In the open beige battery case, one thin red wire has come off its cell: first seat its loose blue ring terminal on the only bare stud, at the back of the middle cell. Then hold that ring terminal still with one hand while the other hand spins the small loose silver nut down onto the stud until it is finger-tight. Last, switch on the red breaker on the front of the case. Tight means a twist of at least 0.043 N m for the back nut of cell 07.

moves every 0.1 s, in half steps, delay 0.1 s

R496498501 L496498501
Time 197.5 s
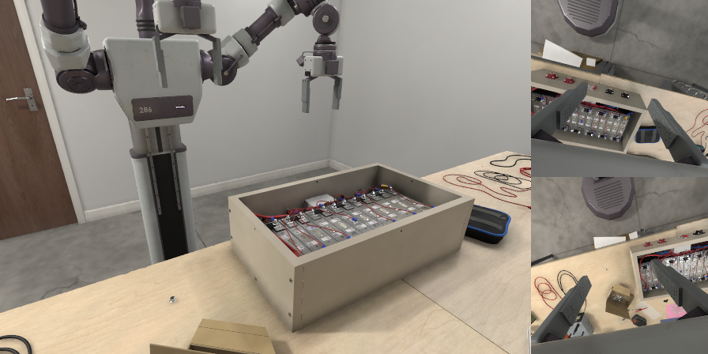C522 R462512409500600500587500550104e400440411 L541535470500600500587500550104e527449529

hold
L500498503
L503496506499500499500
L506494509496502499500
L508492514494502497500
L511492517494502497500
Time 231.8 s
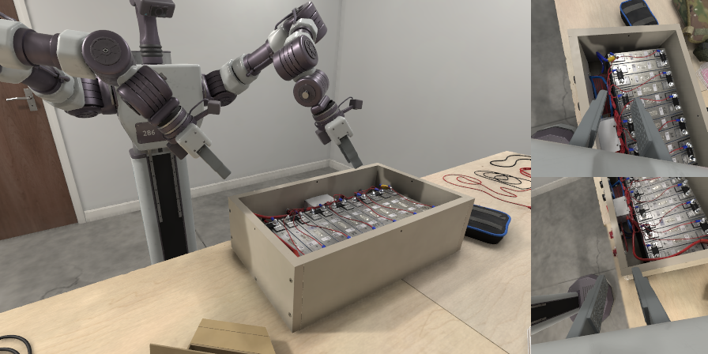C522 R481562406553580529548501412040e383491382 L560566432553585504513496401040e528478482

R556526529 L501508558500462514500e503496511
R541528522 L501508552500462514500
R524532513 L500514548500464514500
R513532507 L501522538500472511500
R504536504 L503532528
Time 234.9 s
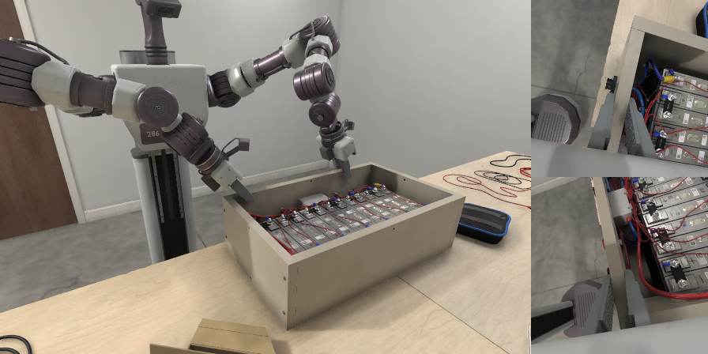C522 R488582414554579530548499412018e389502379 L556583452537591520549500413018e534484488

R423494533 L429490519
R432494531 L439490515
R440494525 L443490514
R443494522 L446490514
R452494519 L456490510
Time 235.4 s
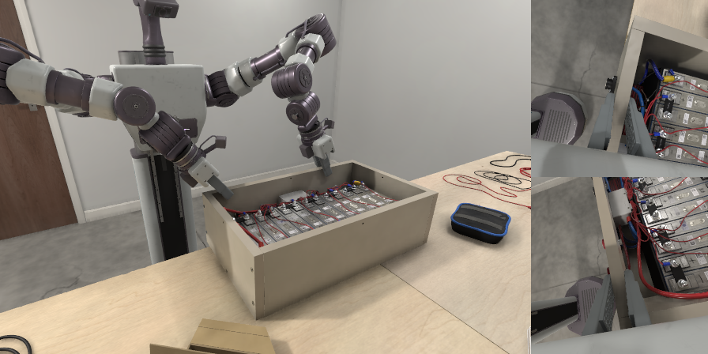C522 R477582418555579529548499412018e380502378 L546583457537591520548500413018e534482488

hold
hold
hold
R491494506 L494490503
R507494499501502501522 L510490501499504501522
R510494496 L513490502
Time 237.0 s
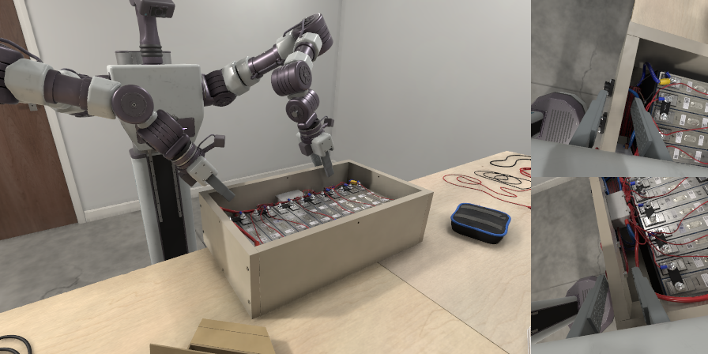C522 R477581418554579529548500412040e383502378 L546582457536591519547500412040e535484489

hold
L496498501
R494498500 L494496500
R496498499
hold
hold
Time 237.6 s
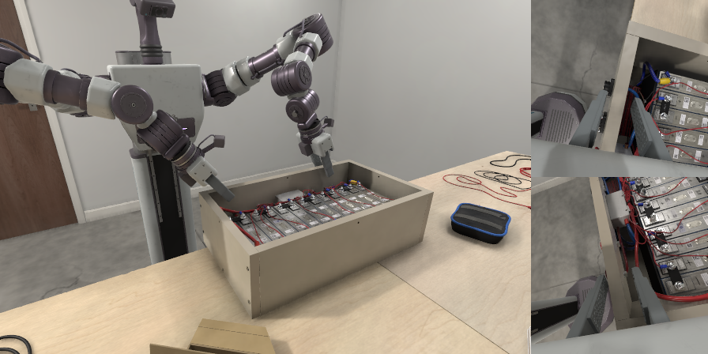C522 R477581418554579529547500412040e383502378 L546582457536591520547500412040e535483489

hold
R494472500 L493468499e486474500
R492446497500500500478 L487440493500500500477e470446501
R494428494 L486430483499506501500e466444500
R503428494500502500500 L488444473499514504500
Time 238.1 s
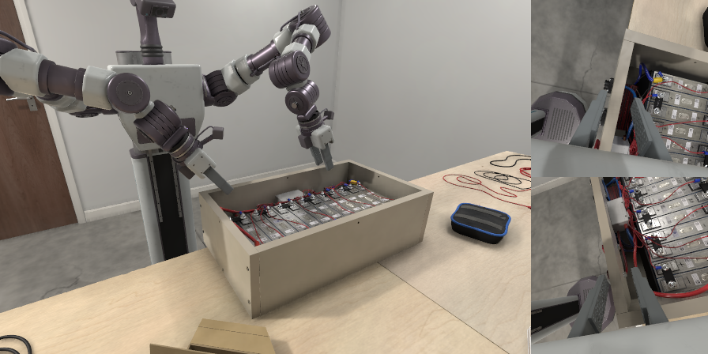C522 R476572417554579529547500412031e380496380 L544573455536592519546500411035e530475490

R518448490500514497500 L496466462500524506500
R534472486499528493500 L500484455500534508500
R545490483499534490500e521496504 L502494451500538511500
R551496483499534490500 L500496446500540511500
R551498483499534490500 L499498448499538510500
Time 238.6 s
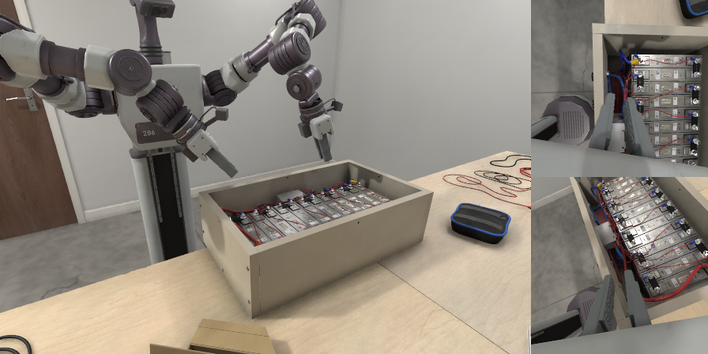C522 R486565413563576516527497404018e384492382 L544568443532594509519503402017e528473490

R551500483499536490500 L499498448499538510500
R552500482499536490500 L499498448499538510500
R552500482497536489500 L499498445497540511500
R552500482497534489500 L499498448497540511500e509520486
R551500481499534490500 L499496448499540510500e507522482
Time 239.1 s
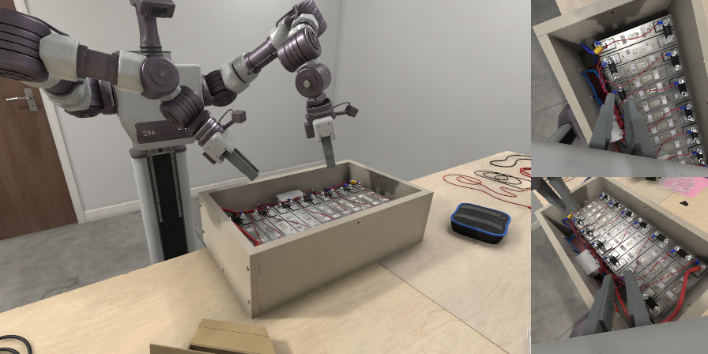C522 R500566408571570493495495400018e397493385 L544568429524597498484502401017e529476487

R548500481499534490500 L498498449499538510500e509528477
R548498481499536490500 L496496448499538510500e504526476
R548498481499536490500 L496496448499538510500e497520472
R547498482499536490500 L498496449499540510500
R545500483499534490500 L498496449499540510500e495522463
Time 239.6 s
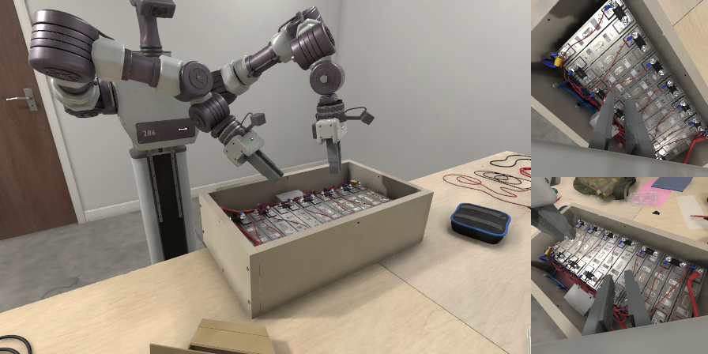C522 R513566402571564470464496407018e414494393 L544568415512599491451498413017e529480481

R545498483497534491500 L496498450499540510500
R545500481497536491500 L496498450499538510500
R544502482497536489500 L496498450499538510500
R540506483497534489500 L495498452499538510500e478530443
R537510483496532490500 L493502453497538508500
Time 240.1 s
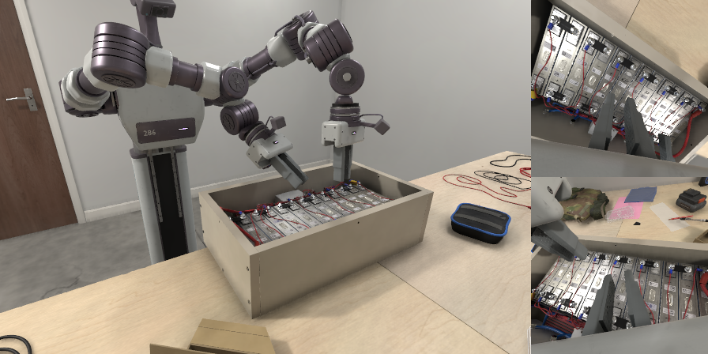C522 R526567397564557448438499422018e432499406 L544568402499599488424492435017e525485469

R535518485493530490500 L493510453499530507500
R534522486490526490500e555558556 L492516455500522506500
R533526490490522490500e542588537 L489524455500512503500e461548432
R528530489490520490500e524626516 L486530457e467552440
R523534489490520493500e510644507 L485534462
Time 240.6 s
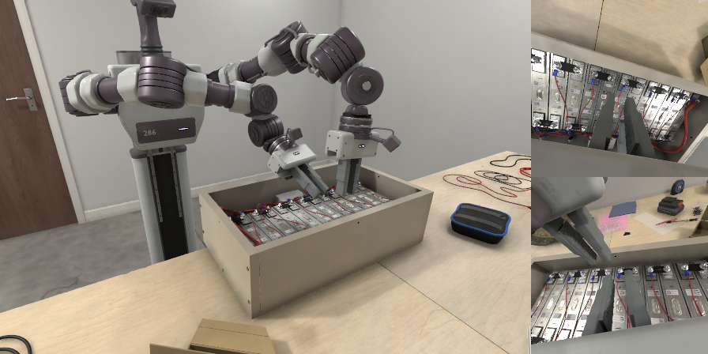C522 R535573394555548431422501438018e444517417 L542573390492599489415488449017e517494454

R514532486492518494500e499624504 L488530467
R503520489494512497500e494576503 L490518482
hold
hold
R496496501499500499500
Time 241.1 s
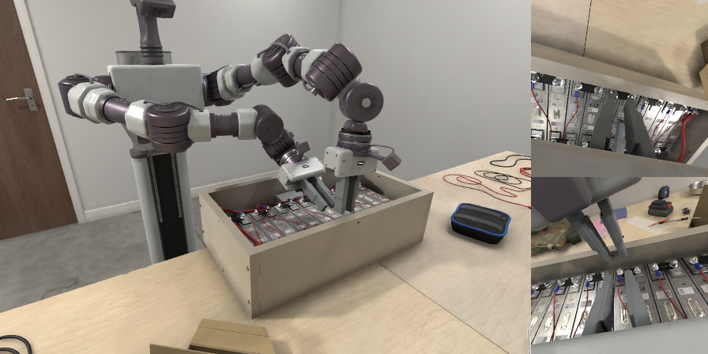C522 R538578392549544425416500445018e444534418 L541577385493599489415488449017e512499449

hold
hold
R496498501
L494500506
hold
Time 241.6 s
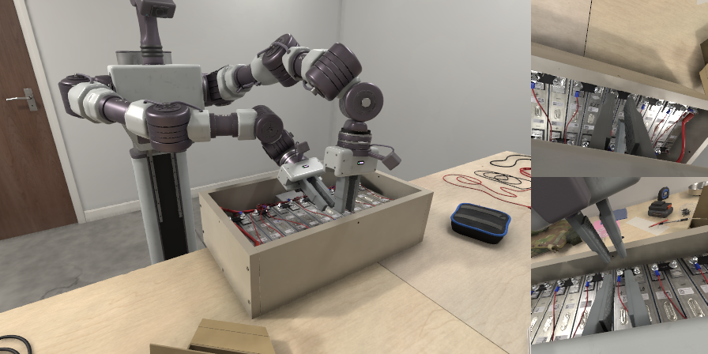C522 R538578391549544425416500445018e443535418 L541578385493599489415488449017e513499449

L496500507
hold
hold
hold
R504508490
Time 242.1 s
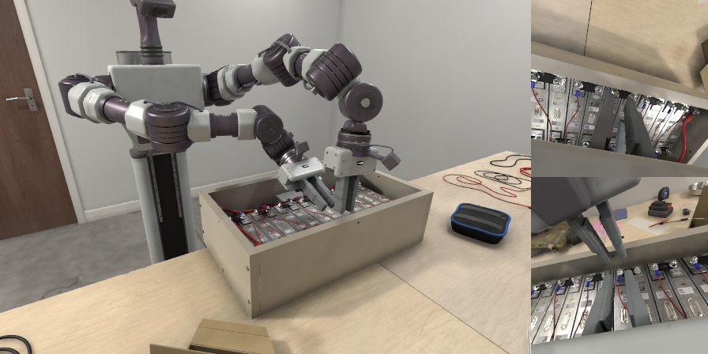C522 R538578392549544425416500445018e443535418 L541578386493599489415488449017e513499449

R510518482e499512501
R511522480e499516501
R507520485e499516501
R504516490e500512503
R500514494e500512503
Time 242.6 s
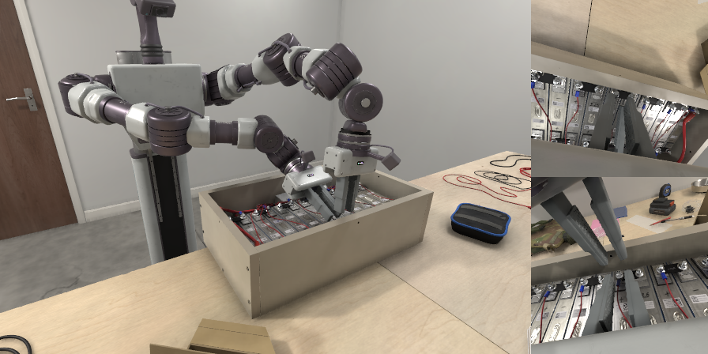C522 R541583387549544425416500445018e443538418 L541578386493599489415488449017e513499449

Re500508503
R497500500
hold
R497498500500500500482
hold
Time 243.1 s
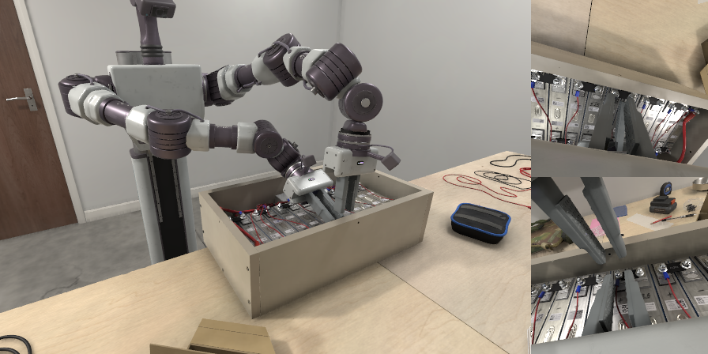C522 R541584387549544425416500445016e443539418 L541578386493599489415488449017e513499449

hold
hold
hold
hold
hold
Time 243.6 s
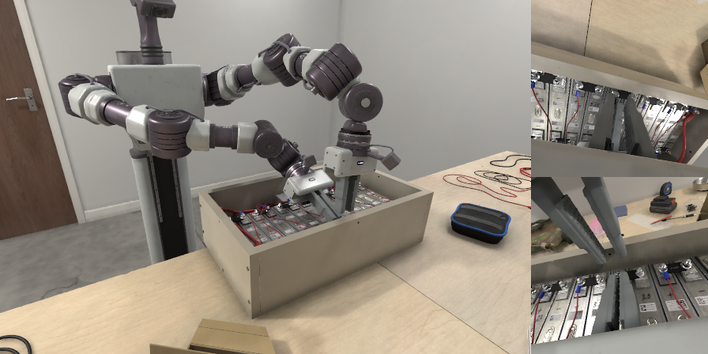C522 R541584387549544425416500445004e443539418 L541578386493599489415488449017e513499449

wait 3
R494498503
hold
hold
L496516504
L493534504
R494500503 L493538504
L494528503
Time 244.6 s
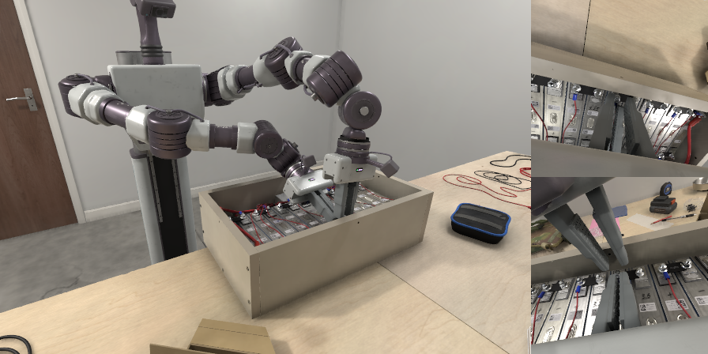C522 R541584387549544425416500445004e443539418 L541583386493599489415488449017e515502449

L496522504
R494500503 L496520504
L496510504
hold
hold
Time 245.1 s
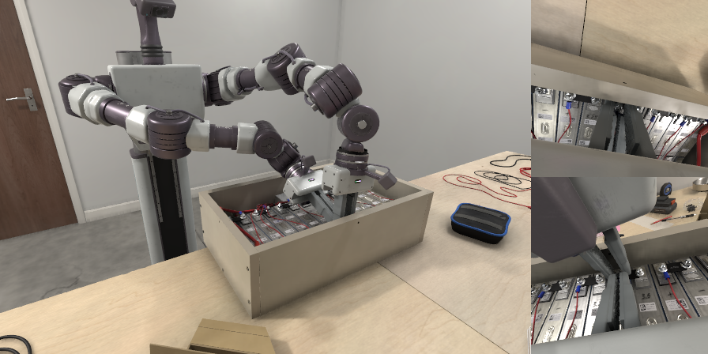C522 R541584387549543425416500445004e443539418 L541588386493599489415488449017e516505450

hold
hold
hold
L496496504
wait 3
L490498507500500500497
L486498508
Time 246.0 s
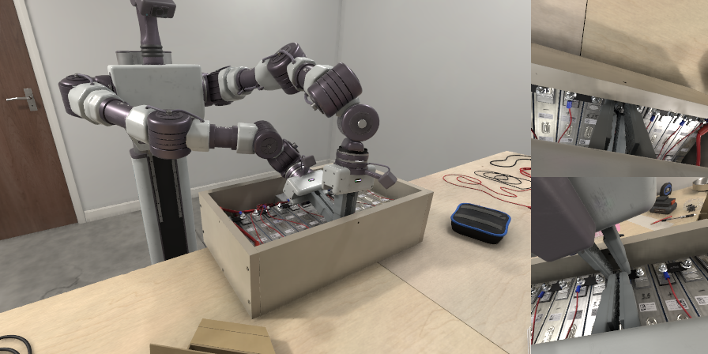C522 R541584387549543425416500445004e443539418 L541587386493599489415488449015e516504450

L492498500
L497498489
L506498492
L507498504
L498498518
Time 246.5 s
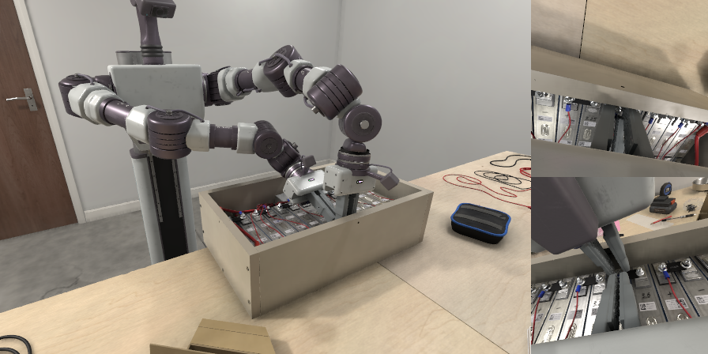C522 R541584387549544425416500445004e443539418 L542587385493599489415488449014e513506448

L487498527
L483498520
R494500500 L486498506
L487500496
L494500486
